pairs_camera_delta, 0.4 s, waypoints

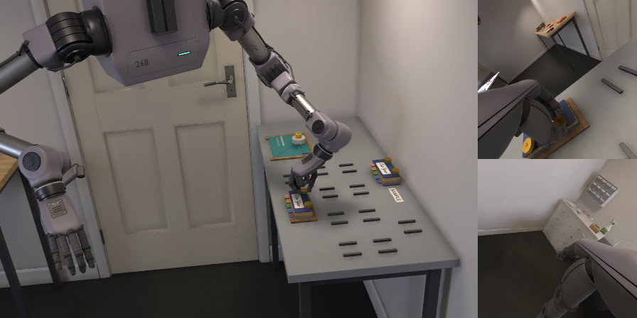R -365 213 1167, 8 89 44, 53 34 -78, 96, tips 15 -12 123, 26 105 124, 5 106 125, -16 106 122, -40 102 103. L 215 99 1692, 8 89 44, 100 -8 -1, 16, tips 15 -31 124, 22 -61 125, 5 -62 125, -12 -43 55, -28 -40 51. Base. Camera 1709, -8 -89 -45

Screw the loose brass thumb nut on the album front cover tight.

R: position x=+0 y=+0 z=+0 rotation rx=+0.1 ry=+0.0 rz=-0.1 | L: position x=+0 y=+0 z=+0 rotation rx=+0.9 ry=+4.4 rz=+2.2 grip=+4 thumb thumb_x=+0 thumb_y=+2 thumb_z=-1 index index_x=+0 index_y=-2 index_z=+0 middle middle_x=+0 middle_y=-2 middle_z=+0 ring ring_x=+0 ring_y=+1 ring_z=+1 little little_x=+1 little_y=+1 little_z=+2 | base forward=+0 left=+0 turn_left=+0.0
